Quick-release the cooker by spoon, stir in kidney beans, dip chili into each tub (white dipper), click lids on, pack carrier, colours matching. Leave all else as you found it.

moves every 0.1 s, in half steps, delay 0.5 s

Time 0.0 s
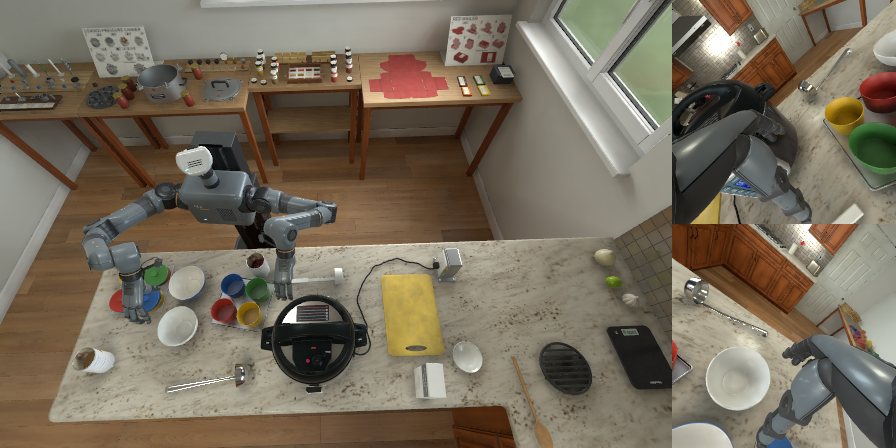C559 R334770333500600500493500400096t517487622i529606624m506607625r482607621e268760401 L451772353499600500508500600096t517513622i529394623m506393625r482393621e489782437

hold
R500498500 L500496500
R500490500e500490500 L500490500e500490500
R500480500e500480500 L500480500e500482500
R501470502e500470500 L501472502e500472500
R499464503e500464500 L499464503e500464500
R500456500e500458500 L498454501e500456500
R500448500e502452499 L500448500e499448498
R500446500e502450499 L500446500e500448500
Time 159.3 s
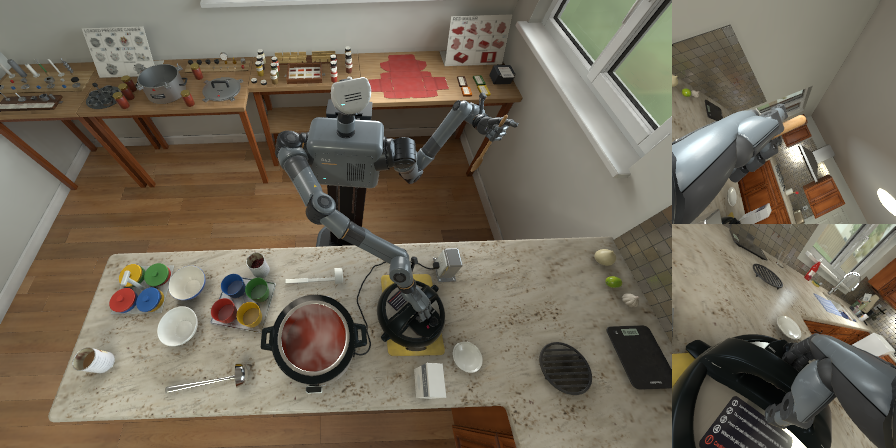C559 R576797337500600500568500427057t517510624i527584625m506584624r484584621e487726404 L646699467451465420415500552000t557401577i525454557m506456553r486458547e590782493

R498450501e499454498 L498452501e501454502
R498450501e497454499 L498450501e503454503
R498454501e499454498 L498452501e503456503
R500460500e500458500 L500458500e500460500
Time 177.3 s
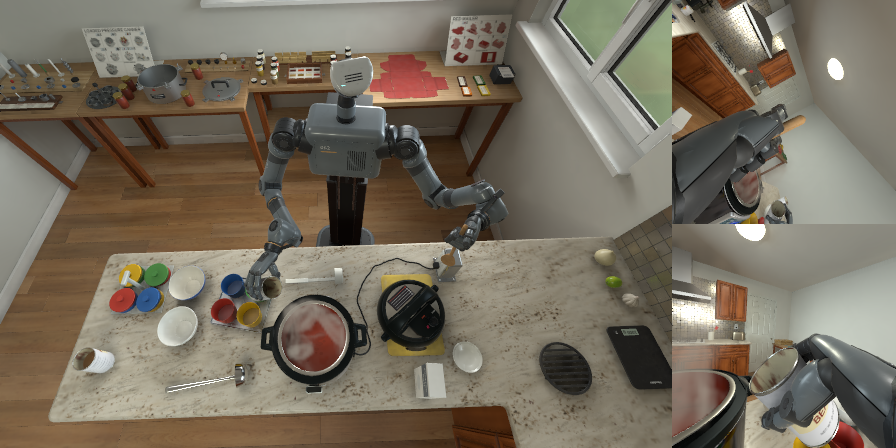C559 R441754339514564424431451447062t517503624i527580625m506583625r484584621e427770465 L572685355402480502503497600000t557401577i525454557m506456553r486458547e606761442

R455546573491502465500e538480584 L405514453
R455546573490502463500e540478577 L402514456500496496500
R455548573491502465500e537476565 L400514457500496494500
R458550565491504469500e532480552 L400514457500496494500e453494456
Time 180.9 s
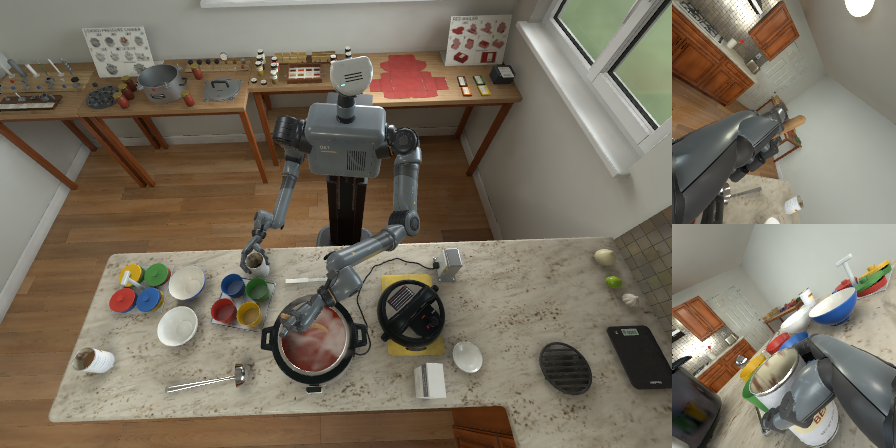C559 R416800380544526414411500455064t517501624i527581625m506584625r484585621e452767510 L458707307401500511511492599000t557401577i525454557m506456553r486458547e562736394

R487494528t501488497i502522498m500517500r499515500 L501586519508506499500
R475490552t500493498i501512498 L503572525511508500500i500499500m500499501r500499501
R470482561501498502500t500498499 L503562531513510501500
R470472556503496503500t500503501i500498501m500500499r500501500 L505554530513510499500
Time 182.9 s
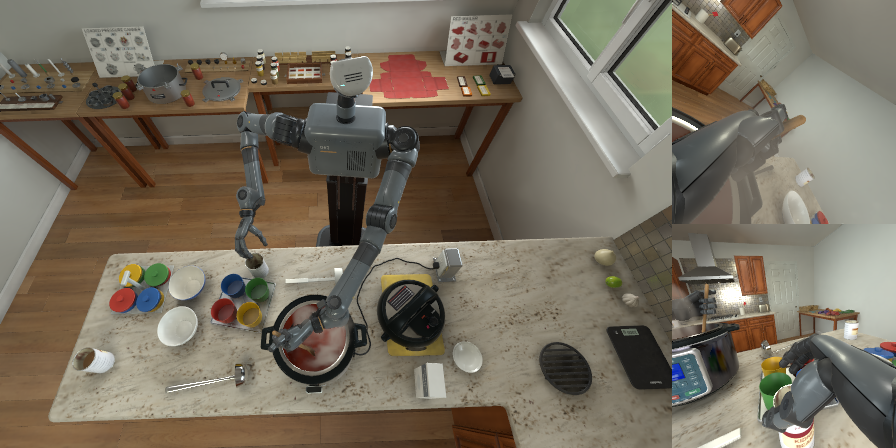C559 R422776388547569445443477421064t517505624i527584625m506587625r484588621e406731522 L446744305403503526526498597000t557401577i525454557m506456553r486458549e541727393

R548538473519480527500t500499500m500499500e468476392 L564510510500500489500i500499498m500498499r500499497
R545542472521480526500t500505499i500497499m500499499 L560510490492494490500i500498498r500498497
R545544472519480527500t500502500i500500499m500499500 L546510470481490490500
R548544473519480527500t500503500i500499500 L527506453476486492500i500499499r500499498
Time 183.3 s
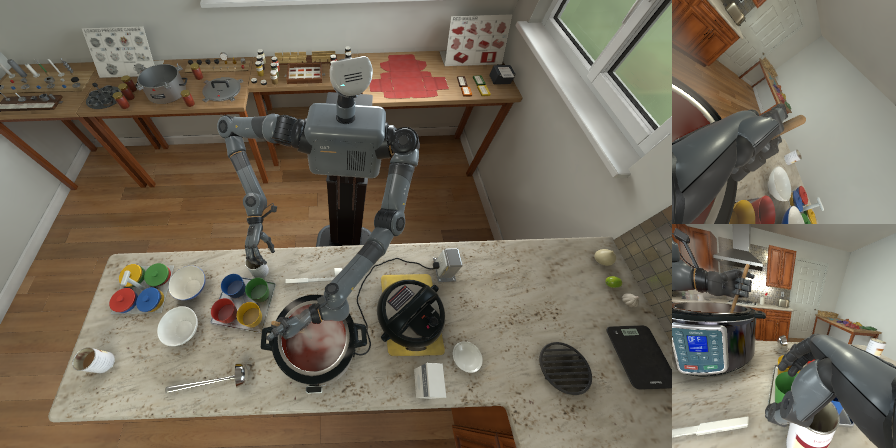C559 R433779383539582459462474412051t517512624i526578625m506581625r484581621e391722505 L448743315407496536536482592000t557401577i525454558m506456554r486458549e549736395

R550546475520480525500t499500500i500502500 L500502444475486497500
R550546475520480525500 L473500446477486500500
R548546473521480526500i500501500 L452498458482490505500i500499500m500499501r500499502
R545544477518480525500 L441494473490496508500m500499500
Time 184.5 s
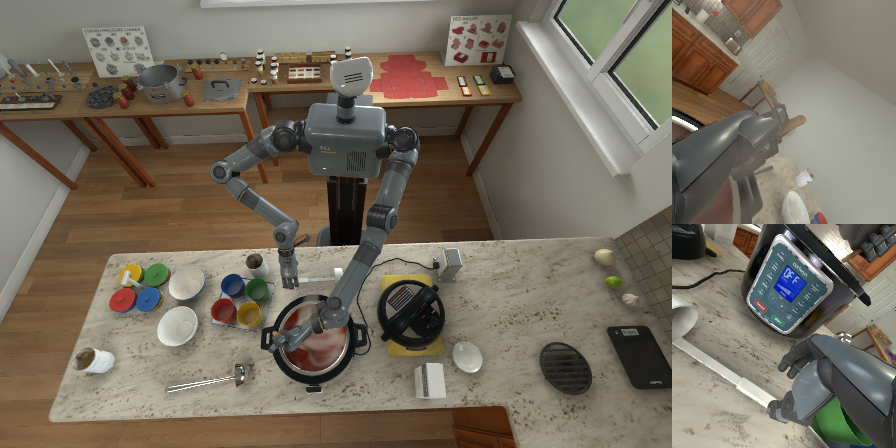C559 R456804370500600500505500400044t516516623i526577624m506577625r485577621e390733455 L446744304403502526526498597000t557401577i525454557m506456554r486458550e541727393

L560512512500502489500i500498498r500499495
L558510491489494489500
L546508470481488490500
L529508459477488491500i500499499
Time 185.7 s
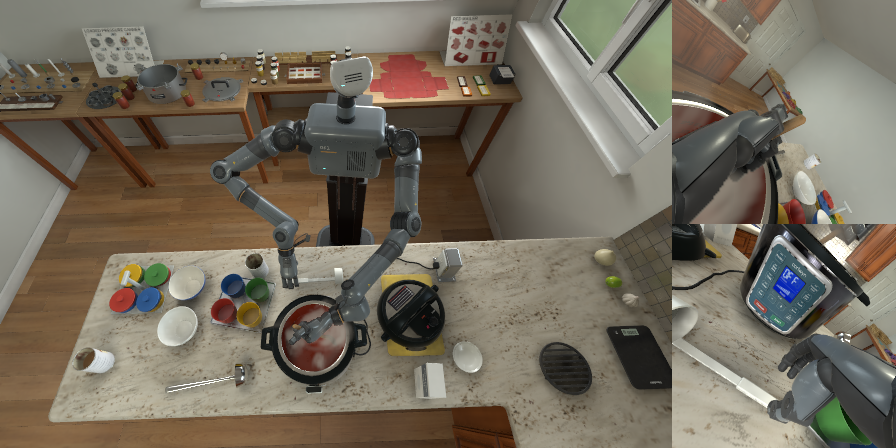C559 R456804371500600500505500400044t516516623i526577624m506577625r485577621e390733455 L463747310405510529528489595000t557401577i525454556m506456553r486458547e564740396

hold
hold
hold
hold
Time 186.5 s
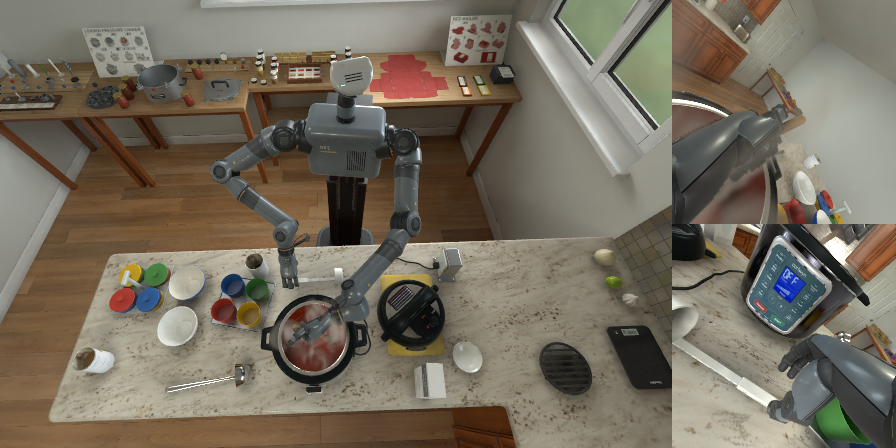C559 R456804371500600500505500400044t516516623i526577624m506577625r485577621e390733455 L463747310405510529528489595000t557401577i525454556m506456553r486458547e564740396

L440494471489494506500m500499500
L437490496499502509500r500499501
L442486518509508512500r500499500
L460484535517512511500i500498499m500498499r500499498
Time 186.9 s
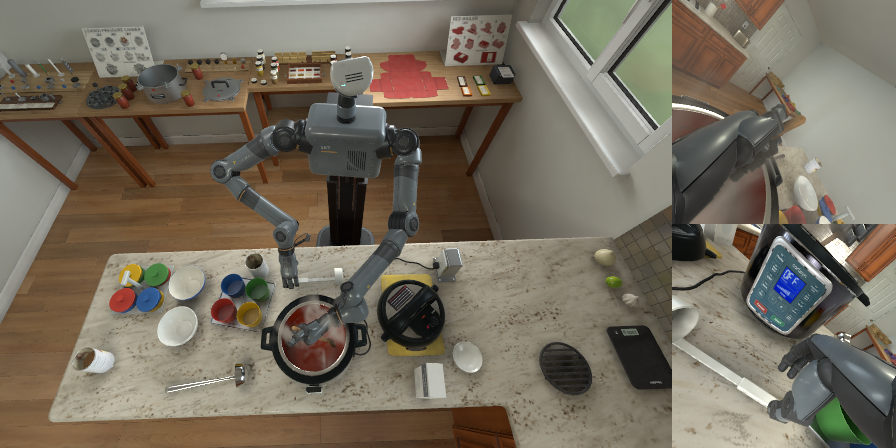C559 R456803371500600500505500400044t516516623i526577624m506577625r485577621e390733455 L461747307404510526525494597000t557401577i525454556m506456553r486458547e562740396

L480488544522514507500r500499497
L505496547524514502500i500499500m500499501r500499501
L525500548523514500500m500499500r500499501e570548505
L542506542518512495500
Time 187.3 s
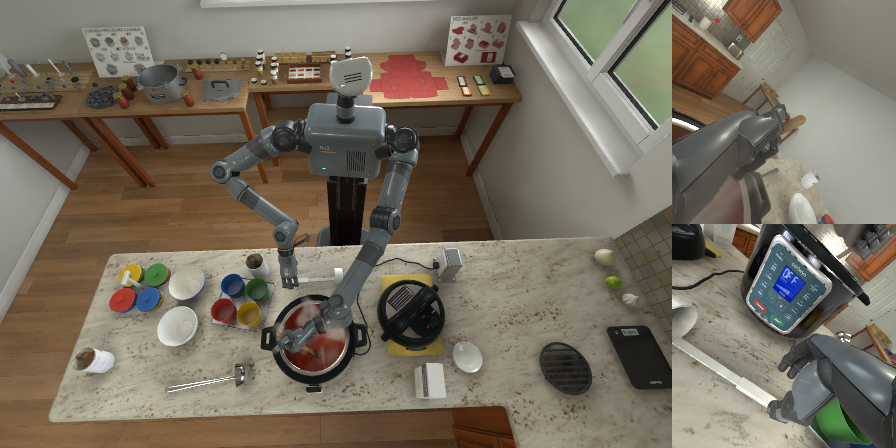C559 R456804371500600500505500400044t516516623i526577624m506577625r485577621e390733455 L449745303403506524524500597000t557401577i525454557m506456553r486458550e544730393

L554510531509508490500m500499500r500499500
L562512511499502487500i500498498m500498499r500499497
L561510492489494489500r500498496
L546508470482488492500
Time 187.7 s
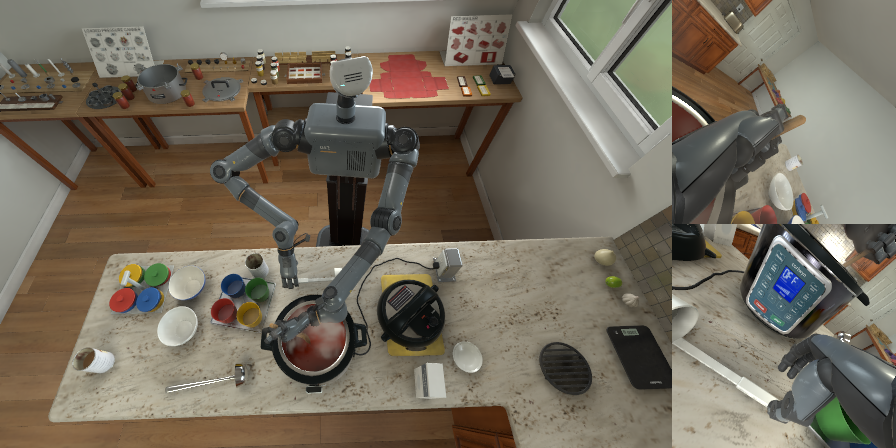C559 R456804371500600500505500400044t516516623i526577624m506577625r485577621e390733455 L446743313406497533534486593000t557401577i525454557m506456554r486458549e546733395

L527508453478486493500i500499499r500499498
L498504445475486497500
L472500444476486498500
L451496456482490503500i500499500m500499501r500499502
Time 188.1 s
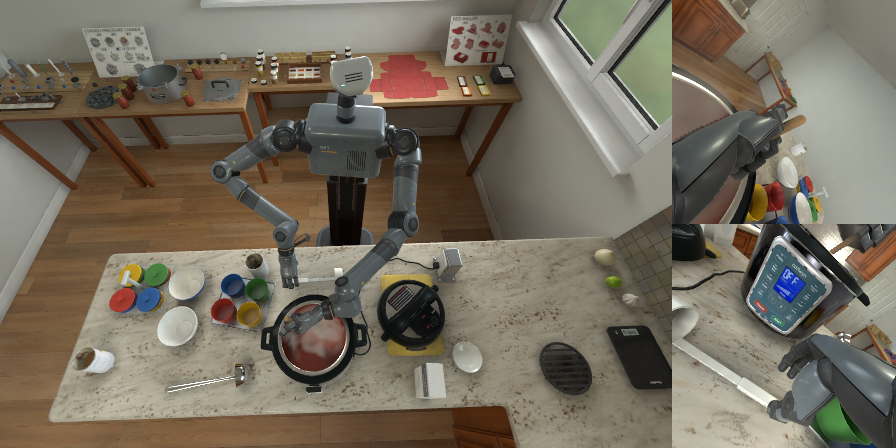C559 R456804371500600500505500400044t516516623i526577624m506577625r485577621e390733455 L458745317407502536535479591000t557401577i525454557m506456553r486458549e562740396

L441492473488494509500m500499500
L437490498500502511500r500499501
L442486518509508512500r500499500
L459486533517512511500i500498499m500497499r500499497
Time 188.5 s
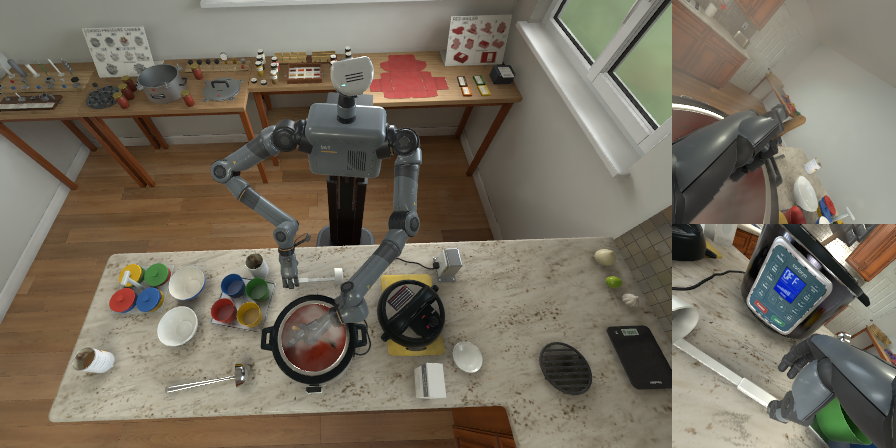C559 R456804371500600500505500400044t516516623i526577624m506577625r485577621e390733455 L461747307404510525525494597000t557401577i525454556m506456553r486458547e562739396

L478488543522514507500m500498499
L503496548524516502500i500499500m500499500r500499501e552548506
L523500549523514500500r500499501e570546505
L544506543518510495500e581542504
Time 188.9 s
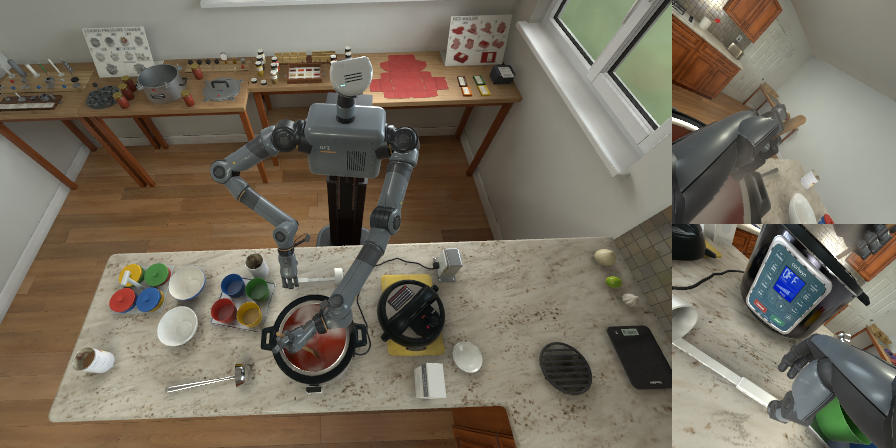C559 R456804371500600500505500400044t516516623i526577624m506577625r485577621e390733455 L449745303403506524524500597000t557401577i525454557m506456553r486458549e544730393

L557510532509508490500r500499501
L562512511499502487500r500499500
L558510491491494488500r500499500
L546510470482488492500i500498498m500498499r500499496
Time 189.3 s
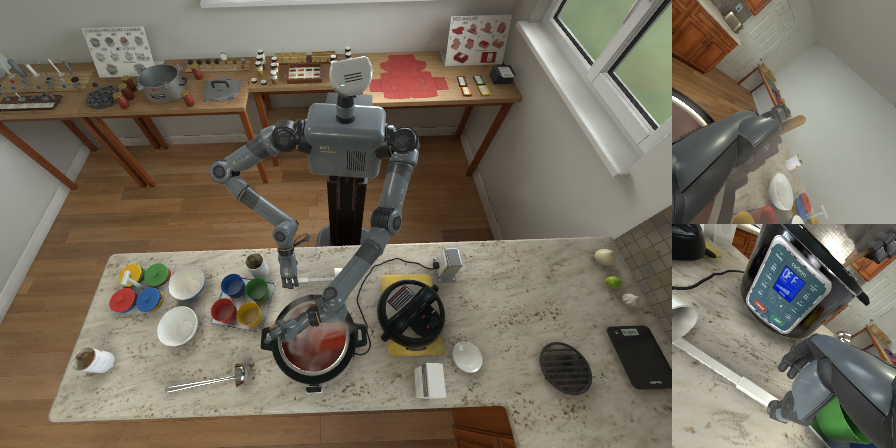C559 R456804371500600500505500400044t516516623i526577624m506577625r485577621e390733455 L446743312406497534534486593000t557401577i525454557m506456553r486458549e546733394

L527508453476486494500
L498504445475486497500i500499499
L475500445476486498500m500499501r500499501
L451496456482490503500
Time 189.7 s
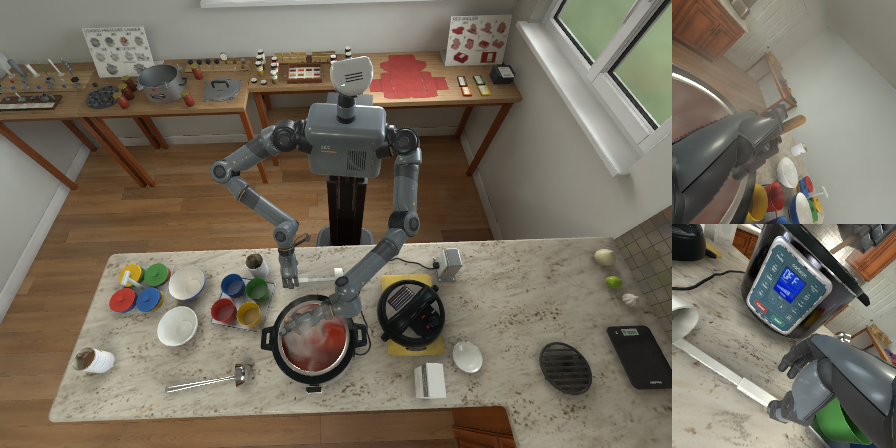C559 R456804371500600500505500400044t516516623i526577624m506577625r485577621e390733455 L458745317407502536535479591000t557401577i525454557m506456554r486458550e562739396

L440492471490494508500i500499500m500499500
L435488499500502511500m500499500
L442486518507508512500r500499500
L459486533515512511500i500498499m500498499r500499497
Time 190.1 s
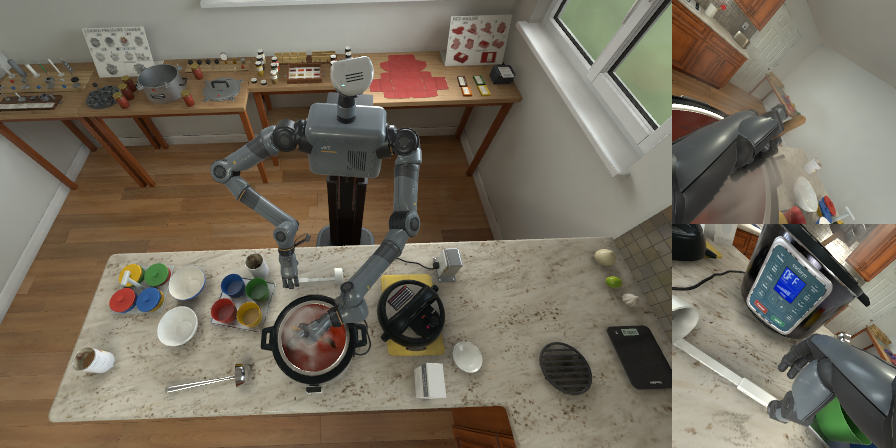C559 R456804371500600500505500400044t516516623i526577624m506577625r485577621e390733455 L461747307404510526525494597000t557401577i525454557m506456553r486458547e563739395

L478488545522514507500
L503496548524516502500i500499500m500499501r500499501
L523500549523516500500m500499501r500499501e570542504
L543506541519512495500m500499500
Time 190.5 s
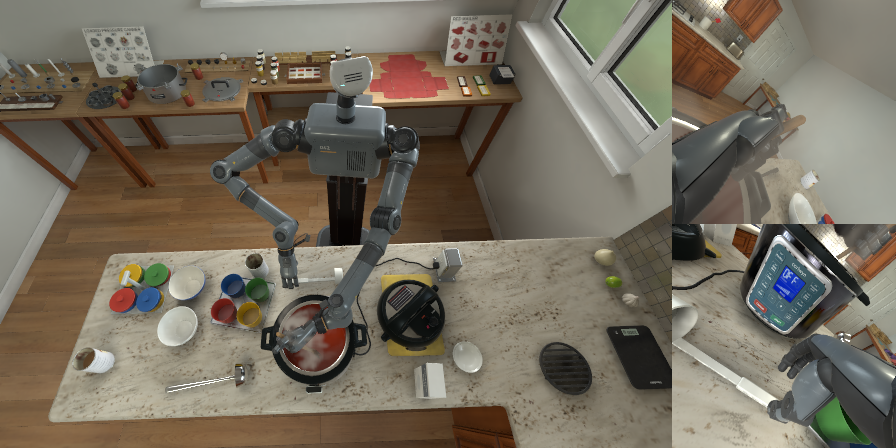C559 R456804371500600500505500400044t516516623i526577624m506577625r485577621e390733455 L449745303403506524524500597000t557401577i525454557m506456554r486458550e545730393

L553506531510506492500m500499500r500499500
L536486504497500493500
L511462479488494496500i500499498m500498499r500499498
L497448469484490497500i500499500m500499500r500499500
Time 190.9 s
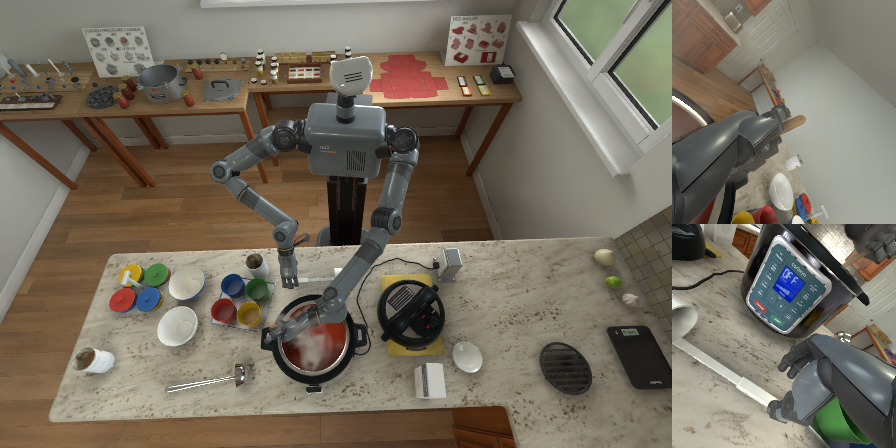C559 R456804371500600500505500400044t516516623i526577624m506577625r485577621e390733455 L446743312406497534534486593000t557401577i525454557m506456554r486458549e546733395

L497452469485490499500
L499468481i500499499m500498499r500499497
L502488493
hold
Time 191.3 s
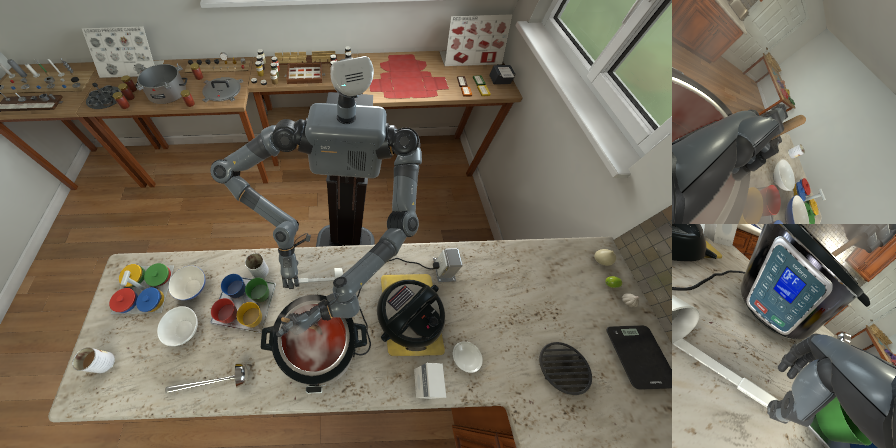C559 R456803371500600500505500400044t516516623i526577624m506577625r485577621e390733455 L454741316407500536535481592000t557401577i525454557m506456554r486458550e561738395

hold
hold
hold
hold
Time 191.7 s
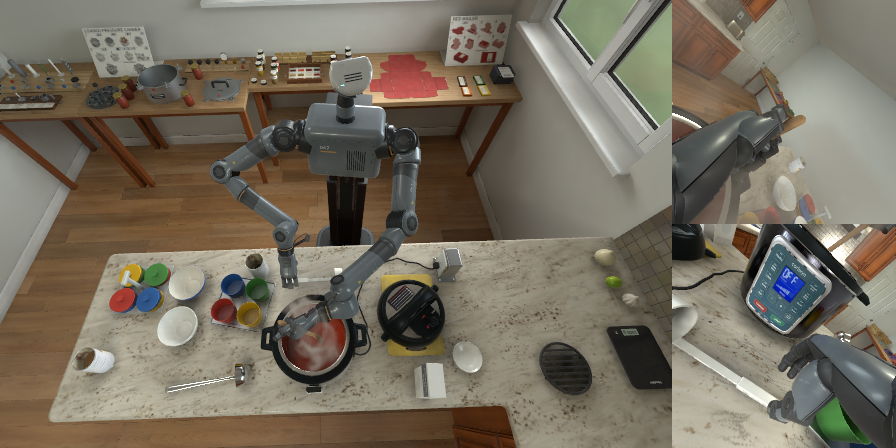C559 R456804371500600500505500400044t516516623i526577624m506577625r485577621e390733455 L453733311405503531531488594000t557401577i525454557m506456554r486458549e560734393

L500502500
hold
hold
hold
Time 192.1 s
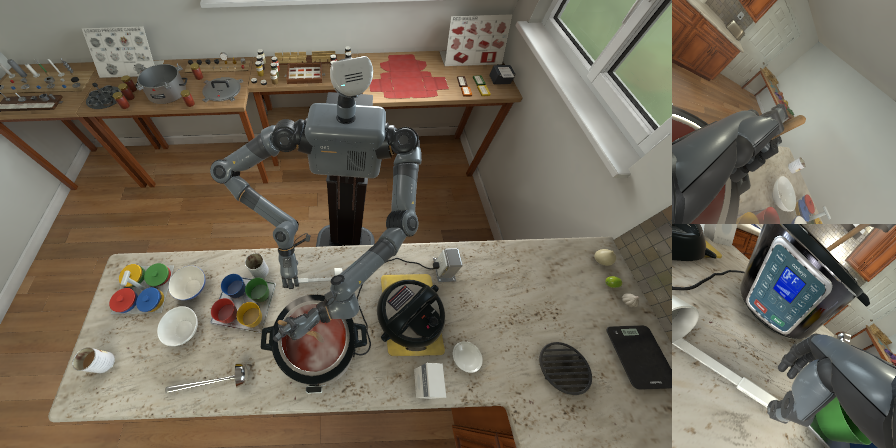C559 R456804371500600500505500400044t516516623i526577624m506577625r485577621e390733455 L454733311405503531531489595000t557401577i525454557m506456553r486458547e560733392

L499462498
L501422497497498499500
L502404499i500499500m500499501r500499502
L502408499e516456481
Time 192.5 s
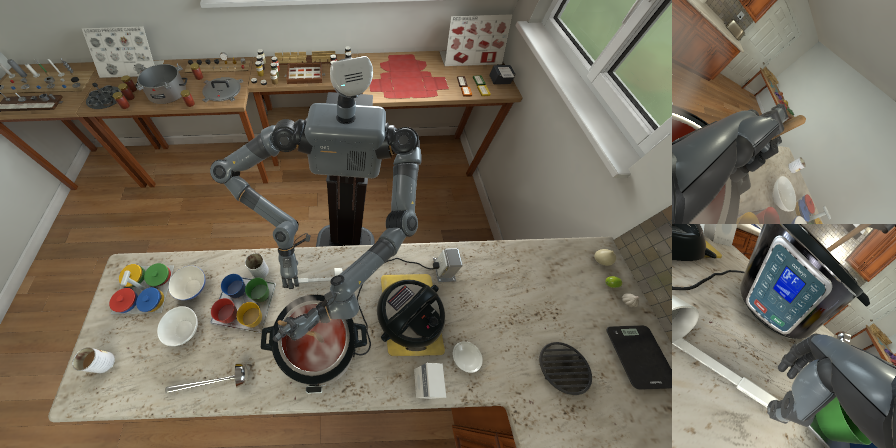C559 R456804371500600500505500400044t516516623i526577624m506577625r485577621e390733455 L453733311405503531531489595000t557401577i525454557m506456553r486458547e559734392

L504414500499500498500e517454483
L515426501497500497500r500499501
L541458508494504489500i500499500
L572490515492506484500
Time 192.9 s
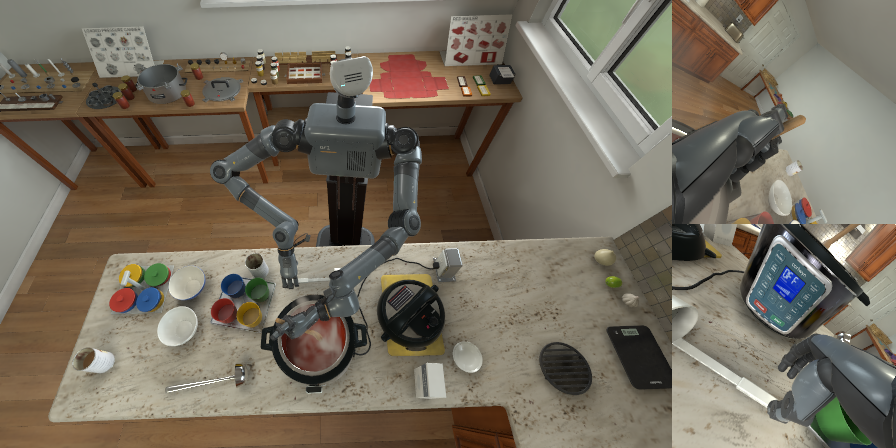C559 R456804371500600500505500400044t516516623i526577624m506577625r485577621e390733455 L453723310405503530530489595000t557401577i525454557m506456553r486458548e561731391

L595514520488508481500r500499501
L605524522487510477500
L605530524488512475500
L604530525486512475500e578496524
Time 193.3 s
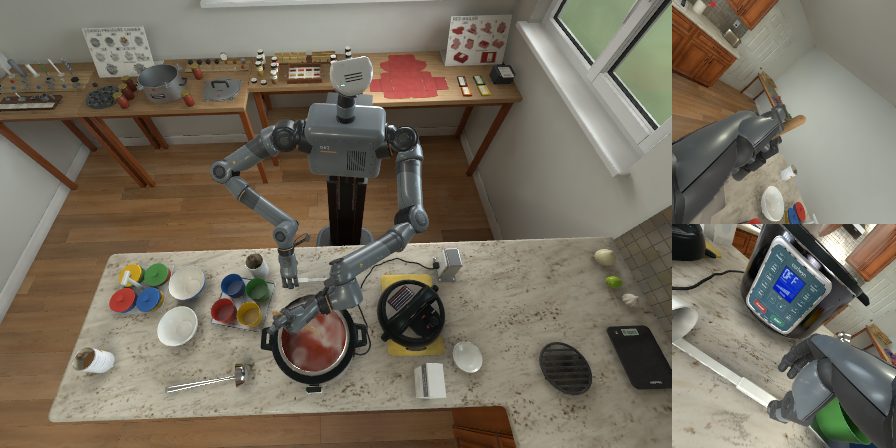C559 R456804371500600500505500400044t516516623i526577624m506577625r485577621e390733455 L456706311405506531530491595000t557401577i525454557m506456554r486458550e565722388

L602530526486512475500i500499498m500498498r500499497
L602530528486512475500i500498498r500499494
R498506501 L604530527488512475500
R498514501 L605530524489512476500
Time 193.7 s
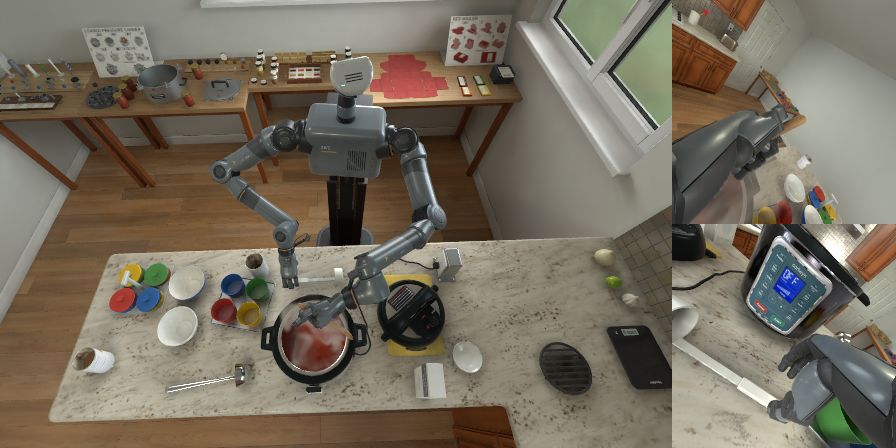C559 R456804371500600500505500400044t516516623i526577624m506577625r485577621e390733455 L476710315409523534534493594000t557401577i525454557m506456554r486457552e580722390

R496518501 L604530525487512477500
R496516500 L602532526486512475500
R496516500 L602530526488512475500e552482536
R496516500 L602530528488512475500e551478538
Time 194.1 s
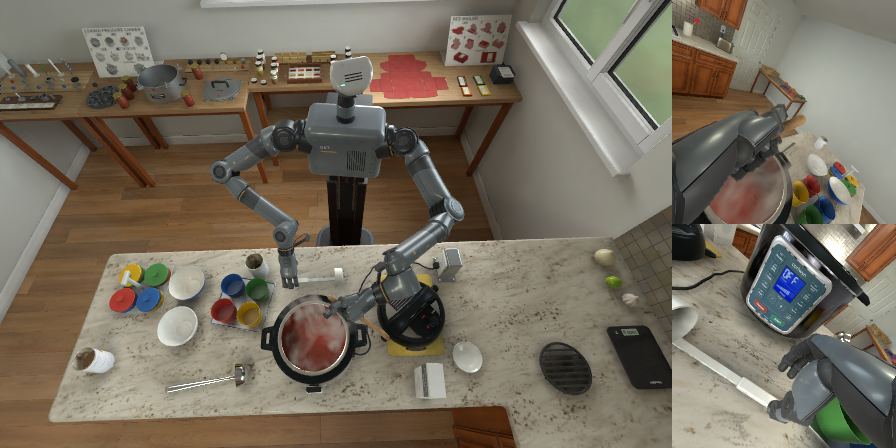C559 R456804371500600500505500400044t516516623i526577624m506577625r485577621e390733455 L498717321418542538540496592000t557401577i525454557m506456553r486458549e596722395

R496516501500498500500 L604530527486510475500
R496516501 L597528523487510477500
L561518515492508486500
R498504501
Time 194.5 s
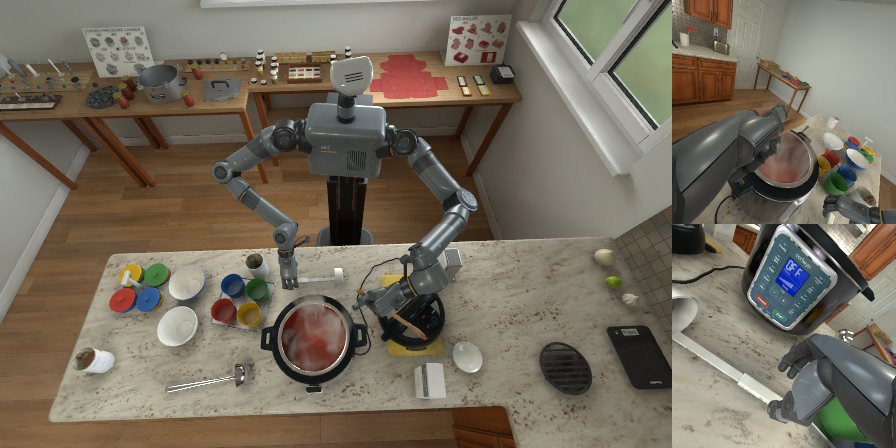C559 R455807370500600500505500400044t516516623i526577624m506577625r485577621e391734455 L520725326429560538546497589000t557401577i525454557m506456553r486458547e608721403

L500500500501502497500
Li500499499
hold
hold
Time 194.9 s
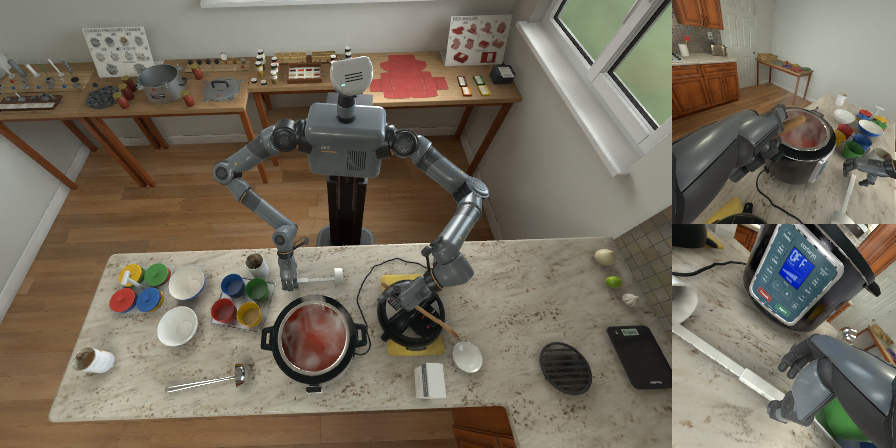C559 R454811371500600500506500400044t516516623i526577624m506577625r485577621e392735456 L541731331443574536551497586000t557401577i525454557m506456553r486458547e619717412

R504502499500502500500
R506506498500504500500
R504510499
R500512500
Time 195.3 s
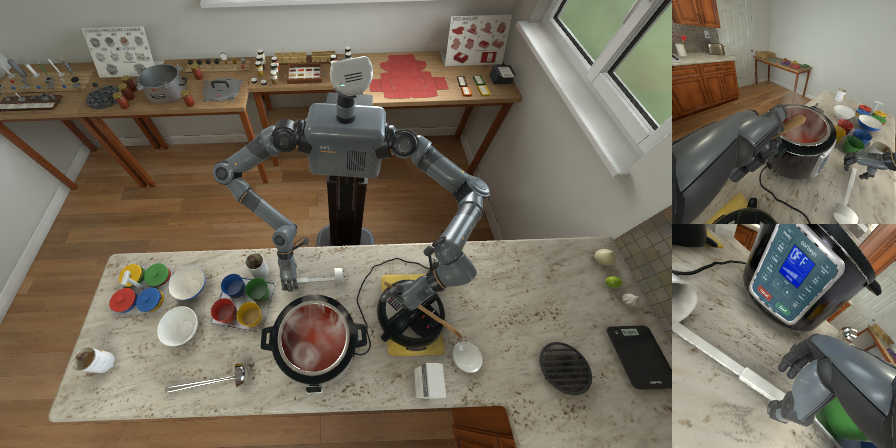C559 R454811371500600500506500400044t516516623i526577624m506577625r485577621e392736456 L542731331444574537552496585000t557401577i525454556m506456553r486458547e620716413

R500510500
R500510500
R500510500
R500510500 L500500500
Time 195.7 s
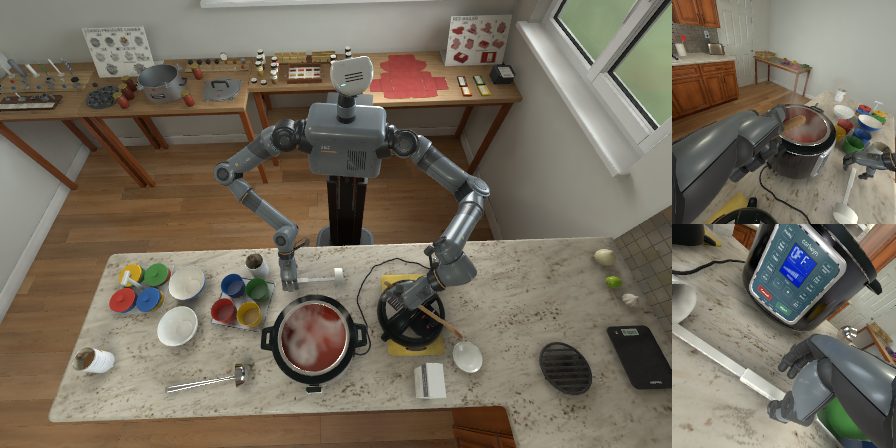C559 R455812370500600500504500400044t516516623i526577624m506577625r485577621e392737456 L542731331444574537552496585000t557401577i525454556m506456553r486458547e619716413

R500510500
R501510502
R500500500t501500500
hold
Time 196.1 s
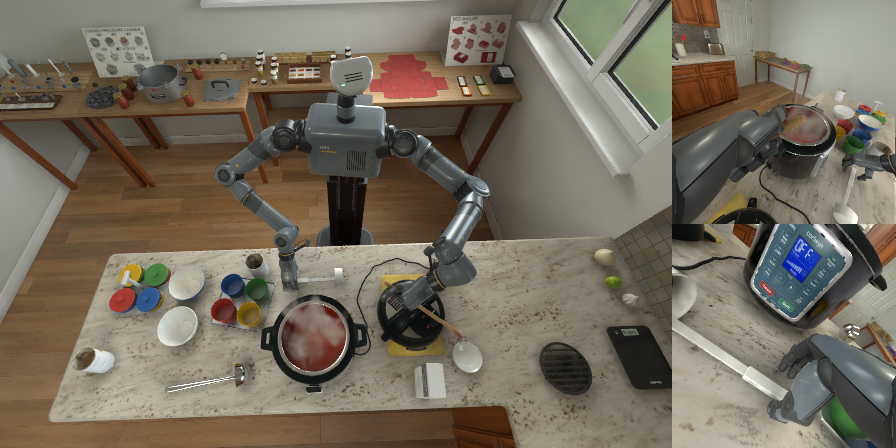C559 R455814370500600500504500400044t516516623i526577624m506577625r485577621e393738456 L542731331444574537552496585000t557401577i525454556m506456553r486458547e619716413

hold
R500500500
hold
hold
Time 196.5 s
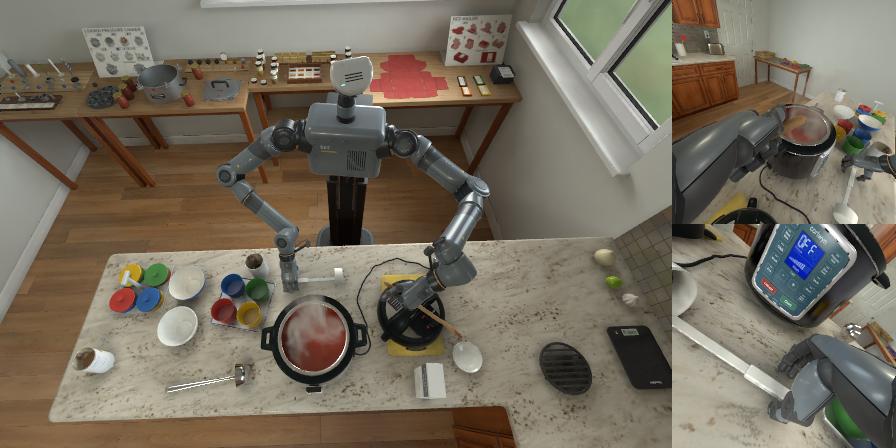C559 R455816370500600500504500400044t516517623i526577624m506577625r485577621e394739456 L542731331444574537552496585000t557401577i525454556m506456553r486458547e619716413

Rm500499500
Rt500505500i500495500m500495500r500495500
hold
Ri500496500m500495500r500495500
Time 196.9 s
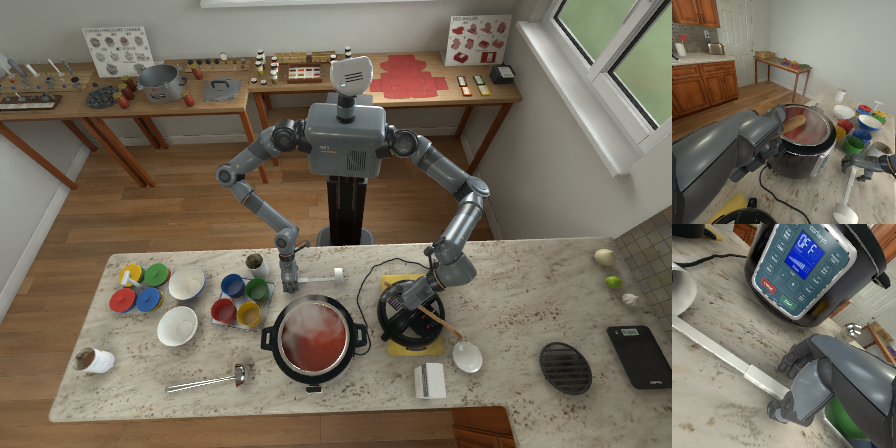C559 R455816370500600500504500400044t517516623i526577624m506577625r485577621e394739456 L542731331444574537552496585000t557401577i525454556m506456553r486458547e619716413

Rt500504500i500496500m500495500r500495500
Rt500504500i500496500m500495500r500495500
Rt500504500i500496500m500495500r500495500
Rt500504500i500496500m500495500r500495500
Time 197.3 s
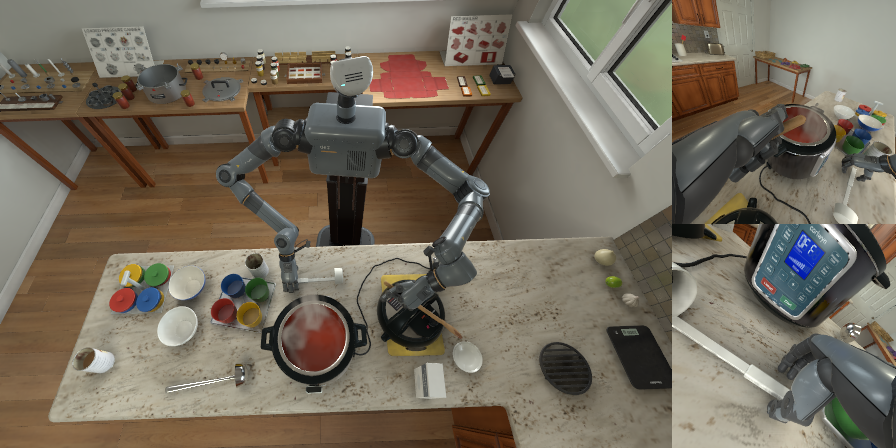C559 R455816370500600500504500400040t517518623i526574625m506574625r485575621e394739456 L542731331444574537552496585000t557401577i525454556m506456553r486458547e619716413

Rt500504500i500496500m500495500r500495500
Rt500505500i500496500m500495500r500495500
Rt500505500i500496500m500495500r500495500
Rt500505500i500496500m500495500r500495500
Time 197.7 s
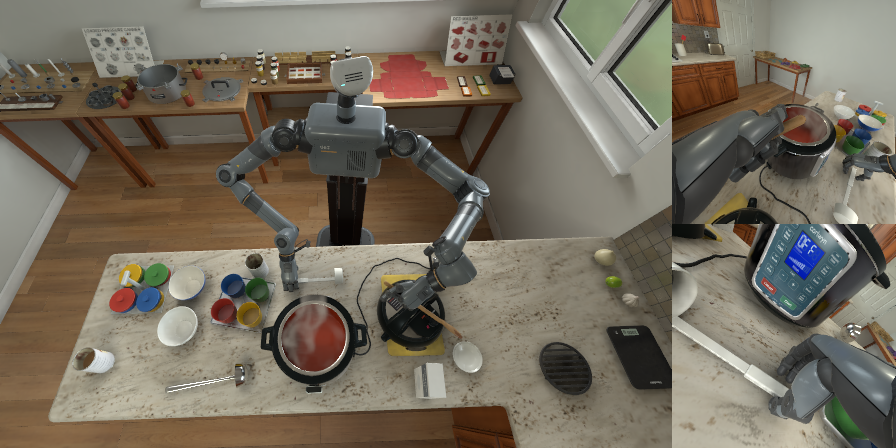C559 R455816370500600500504500400030t517522623i526569624m506568625r485569621e394739456 L542731331444574537552496585000t557401577i525454556m506456553r486458547e619716413

Rt500501500i500496500m500499500r500495500
Ri500495500r500495500
Ri500495500r500501500
Ri500497500
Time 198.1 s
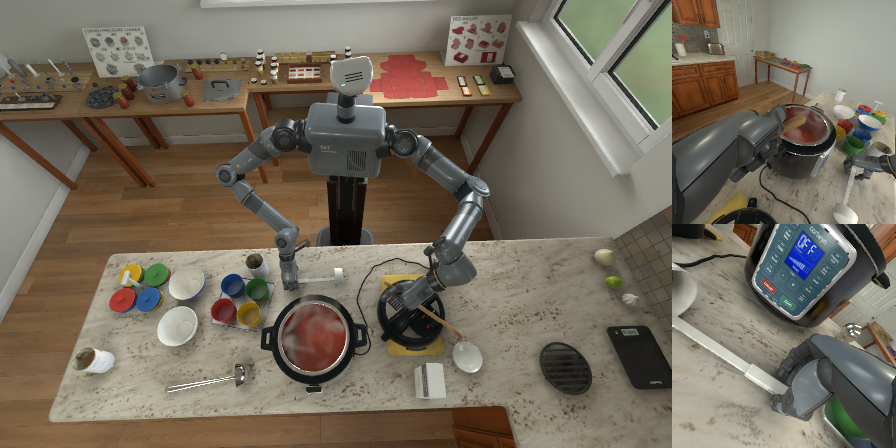C559 R455815370500600500504500400021t517525624i525564625m506562625r486562621e394739456 L542731331444574537552496585000t557401577i525454556m506456553r486458547e619716413

Rt501518495i499493497m500495498r500497499
Rt503531489i499486494m500491496r500496498
Rt505539483i498481491m500489495r500495498
Rt505537484r500495498
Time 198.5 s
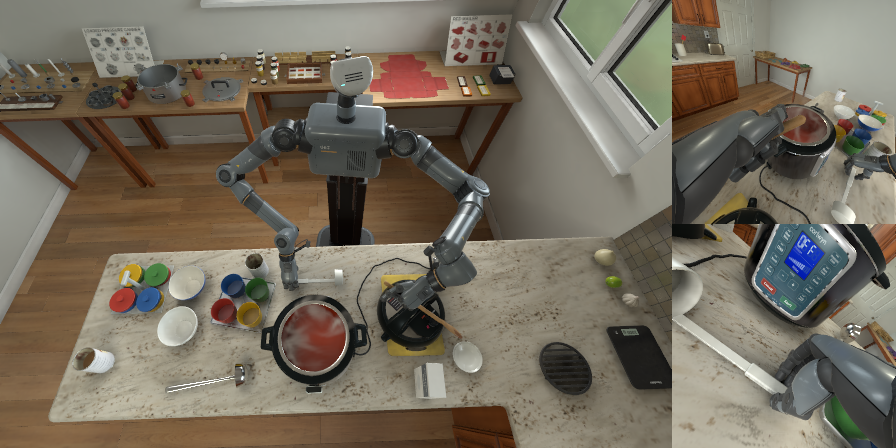C559 R455815370500600500504500400018t517525624i525559625m506560625r486558621e394739456 L542731331444574537552496585000t557401577i525454556m506456553r486458547e619716413

R500500500i498480491m500489495
hold
hold
R500470500
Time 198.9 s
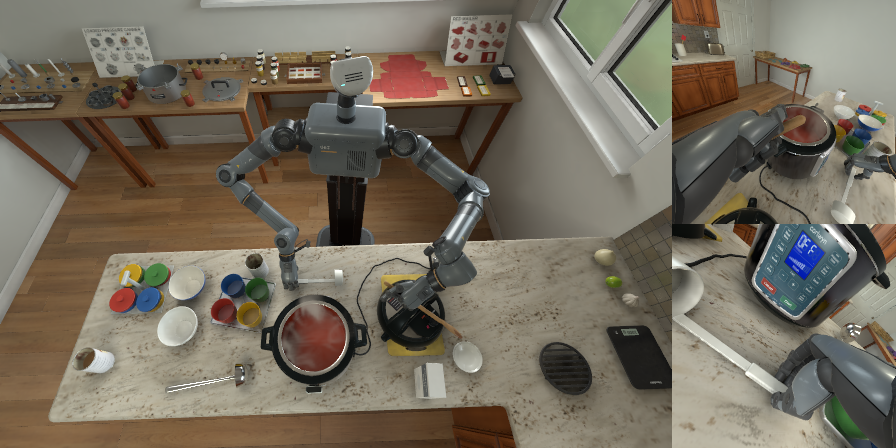C559 R455816370500600500504500400014t517528623i525559625m506559624r486558621e394739456 L542731331444574537552496585000t557401577i525454556m506456553r486458547e619716413

R501438497499500503500
R504418488494498507500
R509412477490494508500
R511404468487490511500e492466473
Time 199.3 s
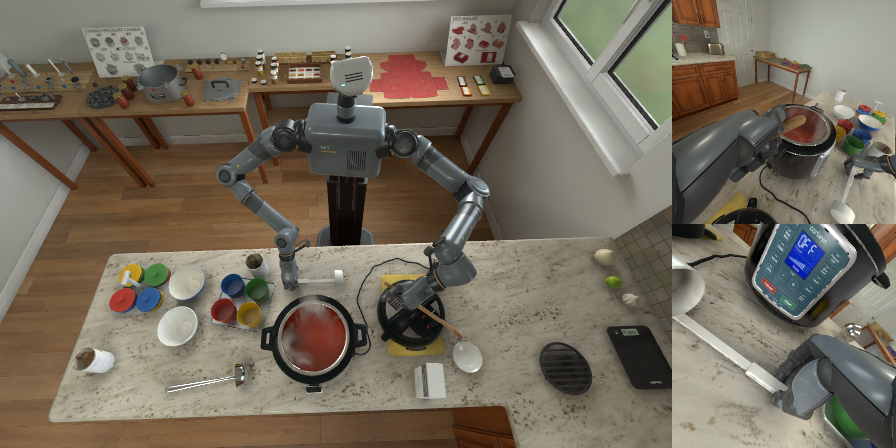C559 R455816370500600500504500400014t517529623i525559625m506559624r486558621e394739456 L542731331444574537552496585000t557401577i525454556m506456553r486458547e619716413

R514402463484490515500e494468468
R513400461483490517500e497472469
R513400461483488517500e501474468
R516400462481488518500e501472468
